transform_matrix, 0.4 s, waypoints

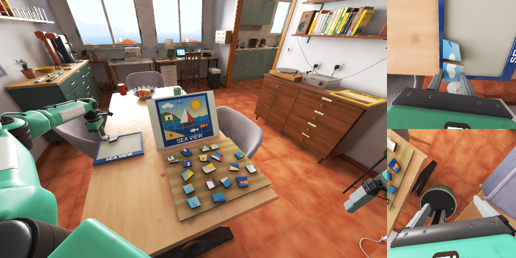R 425 -285 253, 0 0 -100, 0 -100 0, 110. L 501 814 56, 0 0 -100, -80 -60 0, 43. Base. Camera 134 38 580, 74 34 -58, 41 -91 0
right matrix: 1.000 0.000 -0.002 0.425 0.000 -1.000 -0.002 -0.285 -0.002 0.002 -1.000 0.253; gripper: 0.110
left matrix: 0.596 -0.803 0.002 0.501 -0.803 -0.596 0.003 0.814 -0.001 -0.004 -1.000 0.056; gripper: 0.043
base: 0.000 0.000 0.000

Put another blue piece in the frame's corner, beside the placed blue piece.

right matrix: 1.000 0.000 -0.001 0.424 0.000 -1.000 -0.001 -0.286 -0.001 0.001 -1.000 0.253
left matrix: 0.601 -0.799 -0.003 0.502 -0.799 -0.601 0.005 0.812 -0.006 0.000 -1.000 0.055; gripper: 0.030
base: 0.000 0.000 -0.001
